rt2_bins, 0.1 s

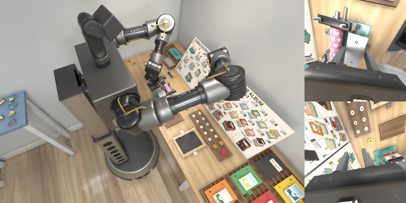R 571 -158 211, 0 0 -100, -99 12 0, 40. L 348 59 104, 26 0 -97, -97 -1 -26, 58. Base. Camera 35 -554 1027, 21 50 -84, 90 -43 -4

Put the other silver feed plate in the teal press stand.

0 128 128 128 128 128 128 163 127 128 131 128 128 128 121 128 128 128
